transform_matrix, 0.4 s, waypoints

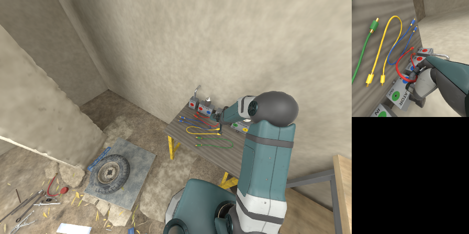R 619 153 135, 50 -43 -75, 35 90 -28, 0, tips 18 47 105, 19 57 107, 7 45 62. Base. Camera 7 207 856, 55 28 -79, 45 -89 0
matrix: -0.790 0.348 0.505 0.619 0.121 0.896 -0.427 0.153 -0.601 -0.277 -0.750 0.135; gripper: 0.000; thumb: 0.018 0.047 0.105; index: 0.019 0.057 0.107; middle: 0.007 0.045 0.062
base: 0.000 0.000 0.000

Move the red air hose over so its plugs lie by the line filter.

matrix: -0.725 0.424 0.543 0.608 0.187 0.880 -0.437 0.114 -0.663 -0.215 -0.717 0.030; thumb: 0.019 0.052 0.102; index: 0.020 0.053 0.105; middle: 0.007 0.044 0.063
